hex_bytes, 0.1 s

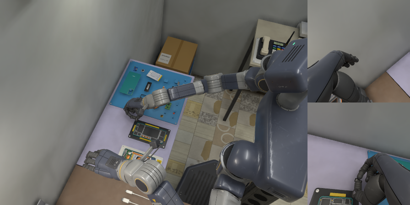R -65 1176 677, -16 96 -22, -81 0 59, 0, tips 18 36 106, 19 55 108, 6 44 67, -10 42 59, -21 41 54. L -119 871 319, -23 97 12, 85 26 -46, 96, tips 15 12 123, 21 -106 124, 4 -106 125, -12 -107 122, -28 -104 102. Base. Camera 2029, 3 84 55, 100 -4 0

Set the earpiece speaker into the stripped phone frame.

85F75983483F7F6700FF08008008008008008008007FE7F3800800800800800800800800800800800800000800800800800800800800800800800800800800800800800800800
